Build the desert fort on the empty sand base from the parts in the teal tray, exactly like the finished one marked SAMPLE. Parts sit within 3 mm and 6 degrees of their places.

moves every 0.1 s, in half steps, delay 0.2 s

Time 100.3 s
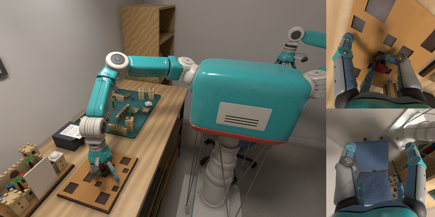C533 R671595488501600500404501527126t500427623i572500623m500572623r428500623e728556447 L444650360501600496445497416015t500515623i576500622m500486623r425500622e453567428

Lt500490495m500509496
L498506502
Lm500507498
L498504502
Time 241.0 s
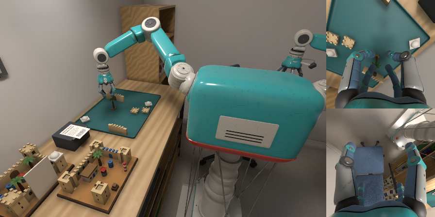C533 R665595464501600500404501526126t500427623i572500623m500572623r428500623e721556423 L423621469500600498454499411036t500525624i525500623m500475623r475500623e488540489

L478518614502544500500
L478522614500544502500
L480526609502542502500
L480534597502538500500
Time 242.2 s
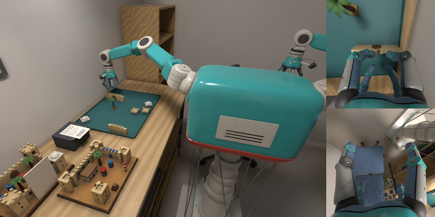C533 R665595464501600500404501526126t500427623i572500623m500572623r428500623e721556423 L413636517498600499410498457036t500525624i525500623m500475623r475500623e481563494

L500504498
L500516498e503520506
L500534498e506542511
L500550500e506558513
Re498498500 L500552498e503556508
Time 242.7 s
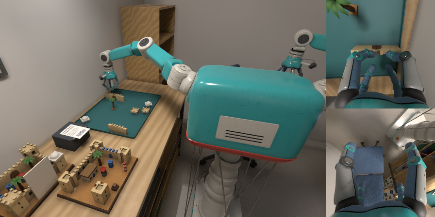C533 R665595464501600500404501526126t500427623i572500623m500572623r428500623e721556423 L413638517498600499410498457036t500525624i525500623m500475623r475500623e481565495

L500540498e501540504
L500522498t500494500i495500500m500505500r505500500e498526502
L500510500e502518502
L500506498t500494500i495500500m500505500r505500500e500516502
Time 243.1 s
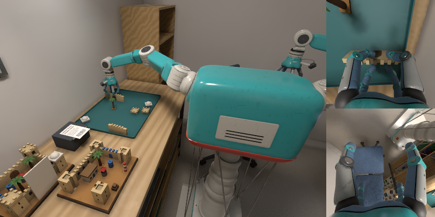C533 R665595465501600500404501526126t500427623i572500623m500572623r428500623e721556423 L413648517498600499410498457036t500525624i525500623m500475623r475500623e481576496

Lt500494500i495500500m500506500r506500500e500512502
Lt500494500i495500500m500505500r505500500
Lt500494500i495500500m500506500r506500500
Lt500499500i495500500m500506500r506500500
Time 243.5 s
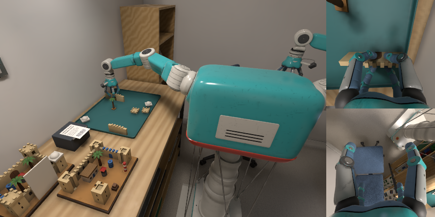C533 R665595465501600500404501526126t500427623i572500623m500572623r428500623e721555423 L413650517498600499410498457024t500518624i520500623m500480623r480500623e482579497

Lt500500499i495500500m500501499r501500499
Lt500494497i495500498m500506497r506500497
Lt500489495i490500494m500511494r512500494
Lt500486494i484500491m500517491r518500491
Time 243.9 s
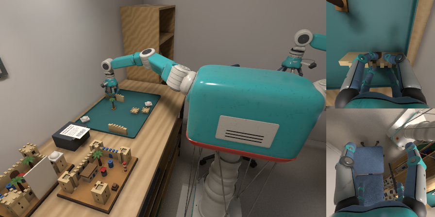C533 R665595464501600500404501526126t500427623i572500623m500572623r428500623e721555423 L413650517498600499410498457019t500516624i516500624m500484624r483500624e482579497

L500486498t500487494i484500491m500518491r518500491
L500468498i485500492
L504442485500496500500r517500491
L509418463500490498500
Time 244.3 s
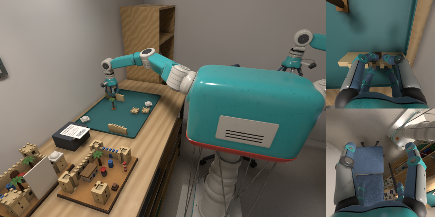C533 R665595465501600500404501526126t500427623i572500623m500572623r428500623e721555423 L413648517498600499410498457014t500513623i514500623m500485623r485500623e482579497

L514410438500482498500
L519420415500476500500
L523434400500472500500
L524446392500470500500
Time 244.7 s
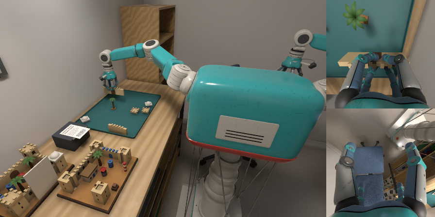C533 R665595465501600500404501526126t500427623i572500623m500572623r428500623e721555423 L416632508499600499415498448014t500513623i514500623m500485623r485500623e486568498

L524456388498468498500
L526464386498468498500
L526468386498468500500e503482496
L528472386500468500500e495486493
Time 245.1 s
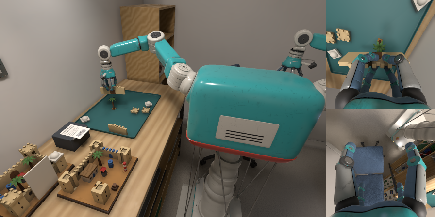C533 R665595464501600500404501526126t500427623i572500623m500572623r428500623e721555423 L422622485499600499429498430014t500513623i514500623m500485623r485500623e492557498

L527476384500468498500
L525480384498466498500
L525482382498466500500
L527486382498468500500
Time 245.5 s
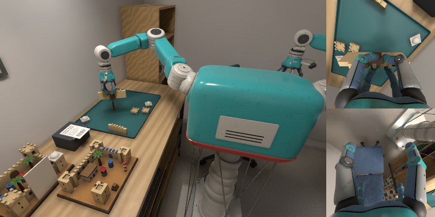C533 R665595465501600500404501526126t500427623i572500623m500572623r428500623e721556423 L428616460499600499447499415014t500513623i514500623m500485623r485500623e492553497

L527488382500468500500
L525490382500466498500
L525492384498466498500
L527494384498468500500
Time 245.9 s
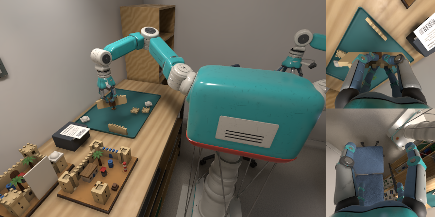C533 R665595465501600500404501526126t500427623i572500623m500572623r428500623e721556423 L434614435499600499470499405014t500513623i514500623m500485623r485500623e483551491

L527498382498468500500
L527500382500466500500
L525502382500466500500
L527504382498466500500
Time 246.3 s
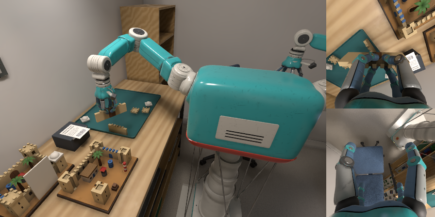C533 R665595465501600500404501526126t500427623i572500623m500572623r428500623e721556423 L441613410500600498494498400014t500513623i514500623m500485623r485500623e469550480

L527508384498468500500
L527510384498468500500
L525516384500468500500
L525520384500466500500
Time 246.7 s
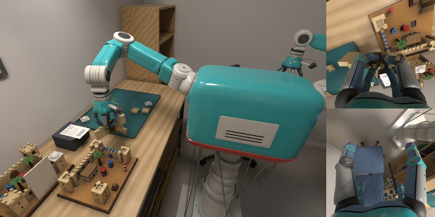C533 R665595464501600500404501526126t500427623i572500623m500572623r428500623e721556423 L447615385500600498519498402014t500513623i514500623m500485623r485500623e454552461

L524528392498468500500
L524536404498472500500i485501492m499516492r517501491
L517540429498480500500i485501492m499516492r517501491
L509538459498488500500i485501492m499516491
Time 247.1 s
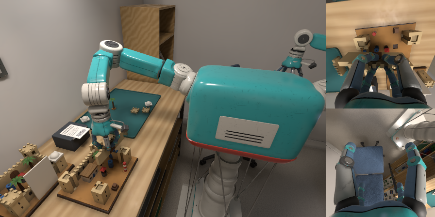C533 R665595464501600500404501526126t500427623i572500623m500572623r428500623e721556423 L453620361501600498542497409014t500513623i514500623m500485623r485500623e446556437

L504526483i485501492m499516491
L501510496i485501492m499516491
L500500498500500500500i485501492m499516492r517501491
Li485501492m499516492r517501491
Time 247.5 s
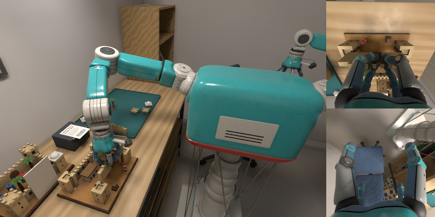C533 R665595464501600500404501526126t500427623i572500623m500572623r428500623e721556423 L455627353501600497549497413014t500513623i514500623m500485623r485500623e444560426

Li485501492m499516492r517501491
L500500500i485501492m499516491r517501490
L502504500498498502500i485501492m498516491r517501490
L502512500i485501492m498516491r517501490
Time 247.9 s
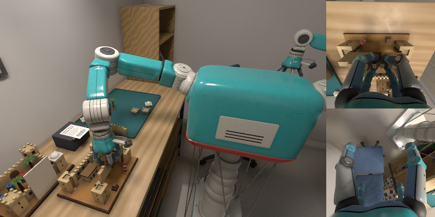C533 R665595464501600500404501526126t500427623i572500623m500572623r428500623e721556423 L455627353501600497549497413014t500513623i514500623m500485623r485500623e444560425

L500518500498498502500i485501492m498516492r517501491
L500518500i485501492m498516492r517501491
Li485501492m498516492r517501491
Li485501492m498516492r517501491
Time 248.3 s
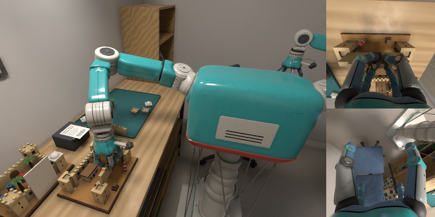C533 R665595464501600500404501526126t500427623i572500623m500572623r428500623e721556423 L455631353500600496550497413014t500513623i514500623m500485623r485500623e444560425

Li485501492m498516492r517501491
Li485501492m498516492r517501491
L500502500i485501492m498516492r517501491
L500510500502502500500i485501492m498516492r517501491
L500522500i485501492m498516491r517501491
L500532498i485501492m498516491r517501491
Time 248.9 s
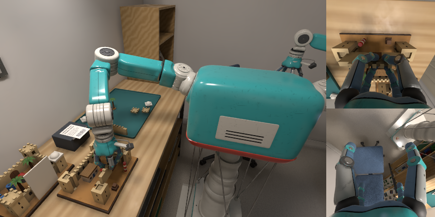C533 R665595464501600500404501526126t500427623i572500623m500572623r428500623e721556423 L455632353500600496550497413014t500513623i514500623m500485623r485500623e444561425

L500538500i485501492m498516491r517501491
L500540500i485501492m498516492r517501491
L500536500i485501492m498516492r517501491
L500530500i485501492m498516492r517501491
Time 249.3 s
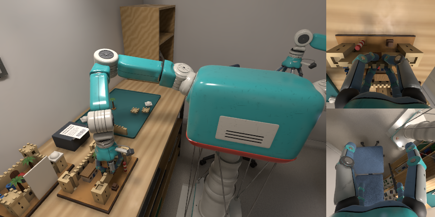C533 R665595464501600500404501526126t500427623i572500623m500572623r428500623e721556423 L455638353500600497549497413014t500513623i514500623m500485623r485500623e444563423

L500522500i485501492m498516492r517501491
L500514500i485501492m498516492r517501491
Li485501492m498516492r517501491
L500500500i485501492m498516491r517501491
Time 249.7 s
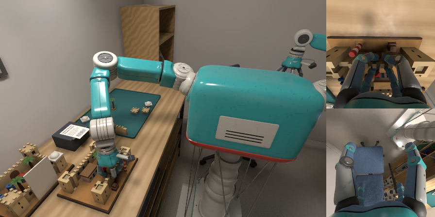C533 R665595464501600500404501526126t500427623i572500623m500572623r428500623e721556423 L455645353500600497549497413014t500513623i514500623m500485623r485500623e443565421

Li485501492m498516491r517501491
Li485501492m498516491r517501491
Li485501492m498516492r517501491
Lt500494497i492501496m499508496r509501496
Lt500499500i499500500m500501500r501500500
Lt500502500i501500500m500499500r499500500
Lt500503500i503500500m500498500r498500500
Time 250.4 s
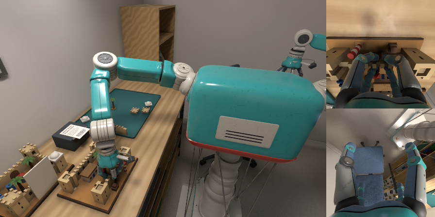C533 R665595464501600500404501526126t500427623i572500623m500572623r428500623e721556423 L455646353500600497549497413015t500513623i514500623m500485623r485500623e443565421

Lt500504499i504500499m500497499r497500499
Lt500509500i508500500m500492500r492500500
Lt500511499i512500500m500489499r489500499
Lt500507500i508500501m500492500r493500500
Li504500500m500497500r497500500
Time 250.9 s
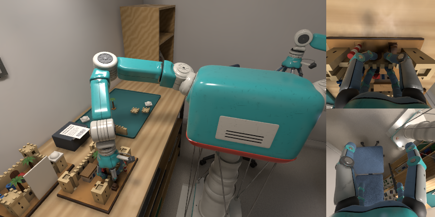C533 R665595464501600500404501526126t500427623i572500623m500572623r428500623e721556423 L455646353500600497549497413028t500521623i520500623m500480623r479500623e443565421

hold
L500488500i499500500r501500500
L498470502
L496454517500512498500
L493444541500528498500
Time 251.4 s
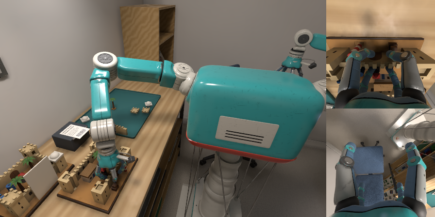C533 R665595464501600500404501526126t500427623i572500623m500572623r428500623e721556423 L455646353500600497549497413038t500526623i526500623m500475623r474500623e443565421

L490444564500540500500
L488454578502550500500
L487466584502554498500
L485474589502556498500
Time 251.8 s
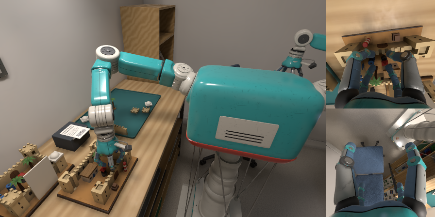C533 R665595464501600500404501526126t500427623i572500623m500572623r428500623e721556423 L454635361500600496533497406038t500526623i525500623m500475623r475500623e444559432

L486482591502558498500
L487486590502558500500
L485490589502556500500
L485492589502556500500
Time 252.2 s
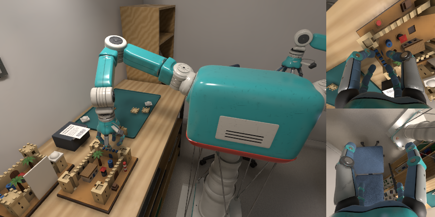C533 R665595464501600500404501526126t500427623i572500623m500572623r428500623e721556423 L450630380500600497492497400038t500526623i525500623m500475623r475500623e449553451

L485496589500558498500
L485500589500558498500
L485502589502556500500e552486562
L485506589502556500500
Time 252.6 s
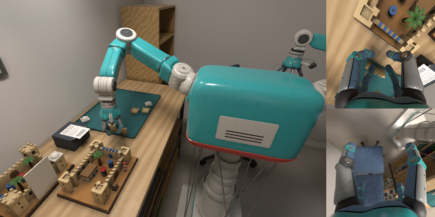C533 R665595464501600500404501526126t500427623i572500623m500572623r428500623e721556423 L447628400500600498451498413038t500526623i525500623m500475623r475500623e459548467

L487512584502554500500
L488518576502550500500
L491522558502538500500
L493524537500524500500
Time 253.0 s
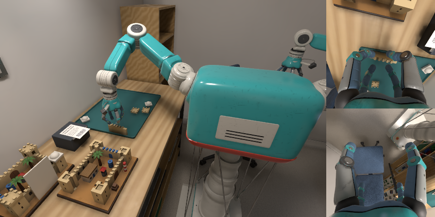C533 R665595465501600500404501526126t500427623i572500623m500572623r428500623e721555423 L444630419500600498420499440038t500526623i525500623m500475623r475500623e470545479

L496518519500512500500
hold
hold
hold
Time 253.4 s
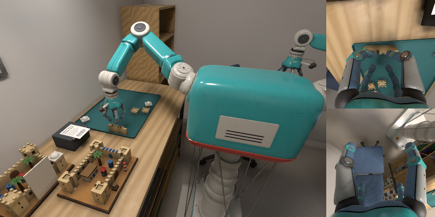C533 R665595464501600500404501526126t500427623i572500623m500572623r428500623e721555423 L442635428500600498409499458038t500526623i525500623m500475623r475500623e474544482

L500510500
L502526500
L502544498
L500556498
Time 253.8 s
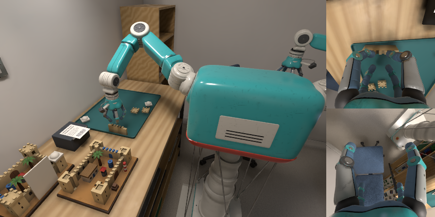C533 R665595464501600500404501526126t500427623i572500623m500572623r428500623e721555423 L442637428500600499409499458038t500526623i525500623m500475623r475500623e474545482

L498548500
L500530500500500502500t500495500i496500500m500503500r504500500
L500516500m500504500
L500508498t500495500i495500500m500504500r505500500
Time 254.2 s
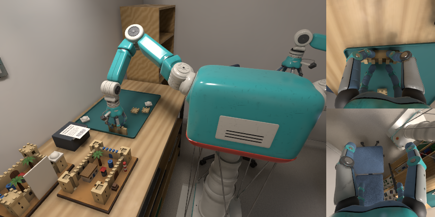C533 R665595464501600500404501526126t500427623i572500623m500572623r428500623e721555423 L442648428500600499409499458037t500526623i525500623m500475623r475500623e468547478

Lt500495500i495500500m500504500r505500500
Lt500495500i495500500m500504500r505500500
L500498500t500495500i495500500m500504500r505500500
Lt500495500i495500500m500505500r505500500
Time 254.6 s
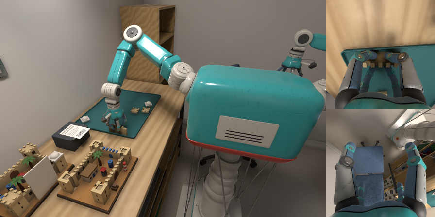C533 R665595464501600500404501526126t500427623i572500623m500572623r428500623e721555423 L442650428499600499409499458026t500519623i520500623m500479623r480500623e467548477

Lt500494500i495500500m500505500r505500500
Lt500500499i495500500m500505500r500500499
Lt500496498i495500498m500504498r505500498
Lt500492495i490500494m500510494r512500494
Lt500487493i485500490m500515491r518500491
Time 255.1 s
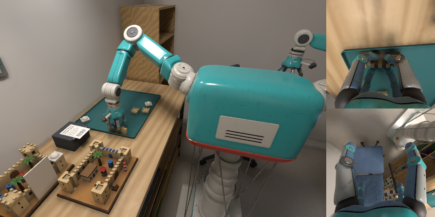C533 R665595464501600500404501526126t500427623i572500623m500572623r428500623e721555423 L442649428499600499409499458019t500516624i515500624m500483624r483500624e467548477

Li484500491m500515492
L500486498i485500492
L500468498t500489495
L498446482
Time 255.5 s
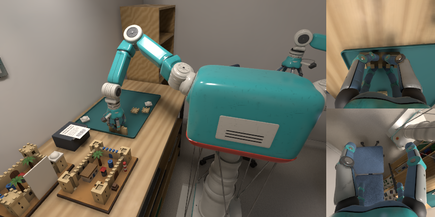C533 R665595464501600500404501526126t500427623i572500623m500572623r428500623e721555423 L442649428499600499409499458015t500513622i514500622m500485622r485500623e467548477

L494424454
L490420425500498500500
L489432399
L485446383500498498500
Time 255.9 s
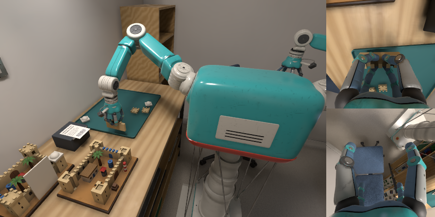C533 R665595465501600500404501526126t500427623i572500623m500572623r428500623e721555423 L441637422499600499409498458015t500513623i514500622m500485622r485500623e469546479

L484458375500496498500
L483468371
L485476369500498500500
L483482371500498502500
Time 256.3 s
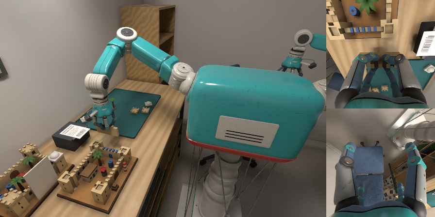C533 R665595464501600500404501526126t500427623i572500623m500572623r428500623e721555423 L439626397500600499411499455015t500513623i514500622m500485622r485500623e458548466

L483486371500496502500
L485490369
L485494369498498500500
L484502377498498500500
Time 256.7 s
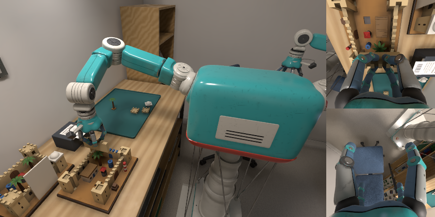C533 R665595464501600500404501526126t500427623i572500623m500572623r428500623e721555423 L436622369500600499411499454015t500513623i514500622m500485622r485500623e447555443

L486508391498496500500
L491516418
L496522454
L498520482
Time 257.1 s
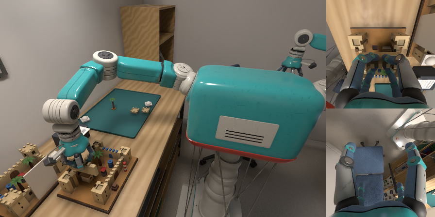C533 R665595464501600500404501526126t500427623i572500623m500572623r428500623e721555423 L433624344501600498412500452015t500513623i514500622m500485622r485500623e444562418

L498510496
hold
hold
hold
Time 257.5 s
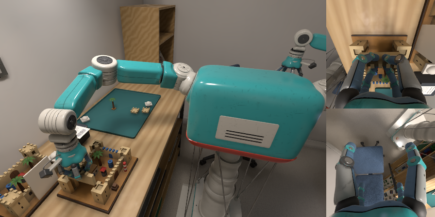C533 R665595464501600500404501526126t500427623i572500623m500572623r428500623e721555423 L433627340500600498412499452015t500513623i514500622m500485622r485500623e445565412

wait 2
L500498502i486501493m499514493
Lm499514493
Lm499514493
Lm499514493
Lm498514493
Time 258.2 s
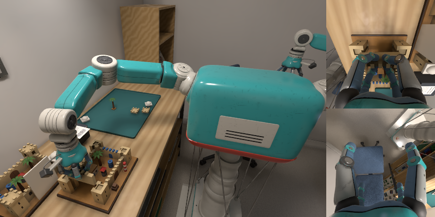C533 R665595464501600500404501526126t500427623i572500623m500572623r428500623e721555423 L433627340500600498412499452015t500513623i514500622m500485622r485500623e445565412

L500500498502500502500m498514493r517501491
L502506498505500505500m498514493
L501512496i486501493m498514493
L502518498i486501493m498514493r516501491
L500516500500500502500i486501493m498514493r516501491
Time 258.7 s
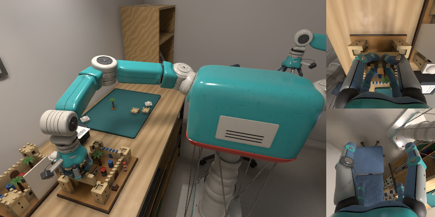C533 R665595464501600500404501526126t500427623i572500623m500572623r428500623e721555423 L433628340498600500412498452015t500513623i514500622m500485622r485500623e445565412

L500508500i486501493m498514493r516501491
Li486501493m498514493r516501491
Li486501493m498514493r516501491
Lm498514493r516501491
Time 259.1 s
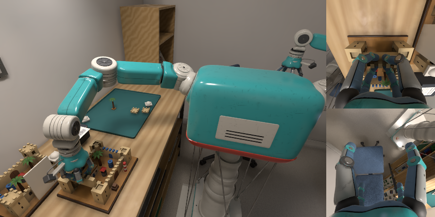C533 R665595464501600500404501526126t500427623i572500623m500572623r428500623e721555423 L433631340497600500412497452015t500513623i514500623m500485622r485500623e445566411

L500502500i486501492m498514493r516501491
L500510500i486501492m498514493r516501491
L500522500498500498500i486501492m498514493r516501491
L498532500i486501493m498514493r516501491
L498538500i486501493m498514493r516501491
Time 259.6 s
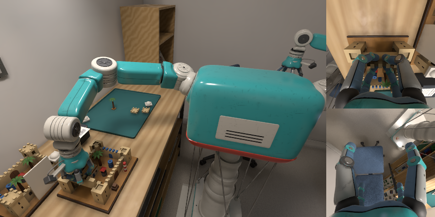C533 R665595464501600500404501526126t500427623i572500623m500572623r428500623e721555423 L433633340497600500412497452015t500513623i514500622m500485622r485500623e445566411

L500540500i486501493m498514493r516501491
L502536500i486501493m498514493r516501491
L500528500i486501492m498514493r516501491
L500520500i486501492m498514493r516501491
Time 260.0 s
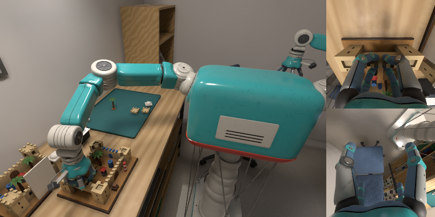C533 R665595464501600500404501526126t500427623i572500623m500572623r428500623e721555423 L433642340498600499412498452015t500513623i514500623m500485622r485500623e445569410

L500514500i486501492m498513493r516501491
L500506500i486501493m498513493r516501491
Li486501493m498513493r516501491
Li486501493m498513493r516501491
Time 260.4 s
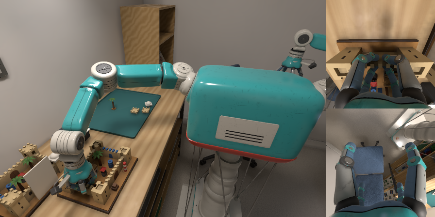C533 R665595464501600500404501526126t500427623i572500623m500572623r428500623e721555423 L433646340498600499412497452015t500513623i514500622m500485622r485500623e445571409

Li486501493m498513494r516501492
Li486501493m498513494r516501492
Lt500494497i493501497m499507497r508501496
Lt500501500i499500500m500501500r501500500
Lt500502500i501500500m500499500r499500500
Lt500503500i503500500m500497500r498500500
Lt500503499i504500499m500496499r497500499
L500500500t500509500i509500500m500491500r492500500
Lt500510500i510500500m500490500r490500500
Lt500507500i507500500m500494501r493500500
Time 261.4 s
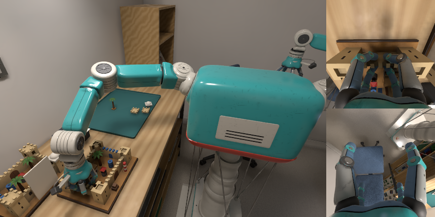C533 R665595464501600500404501526126t500427623i572500623m500572623r428500623e721555423 L433646340498600499412497452023t500517623i517500623m500481622r482500623e445571409

Lt500502500i503500500m500498501r497500500
hold
L500488502t500506500i507500500m500494500r494500500
L499468506m500494500
L497446527500504500500
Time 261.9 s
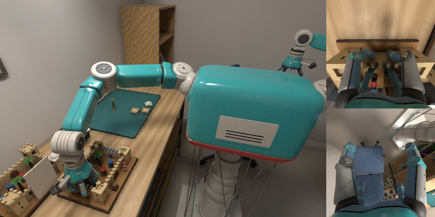C533 R665595464501600500404501526126t500427623i572500623m500572623r428500623e721555423 L433646340498600499412497452038t500525623i525500623m500474623r474500623e445571409

L496430559500508500500
L493428590500510500500
L494436608500512500500
L493450620500514498500
